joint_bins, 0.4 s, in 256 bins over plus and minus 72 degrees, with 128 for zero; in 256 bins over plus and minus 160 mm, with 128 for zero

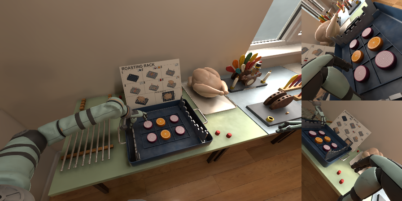R joints 16 68 10 105 124 -93 9, 441 -367 252, -5 19 -98, 77 64 9, 80, tips 12 -7 104, 17 85 105, 3 85 106. L joints 36 57 -39 109 73 -65 24, 490 208 96, 4 4 -100, -75 66 -1, 81, tips 13 9 104, 18 -84 106, 4 -86 105. Torso joints 257. Base. Head 16 37. Camera 135 23 629, 70 22 -68, 27 -96 -3

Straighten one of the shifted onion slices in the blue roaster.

128 128 128 128 128 128 128 252 128 128 128 128 128 128 128 128 128 136 115 126 122 113 110 169 253 128 127 128 128 128 128 128 128 128 128 128 128 128 128 128
